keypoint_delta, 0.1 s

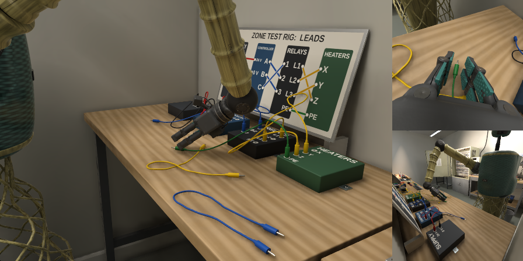R -39 337 983, -72 61 32, 40 -1 92, 28. Base. Camera 1230, 0 30 95, 100 0 0

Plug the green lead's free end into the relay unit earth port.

R497509504497501493500501502 B500500500
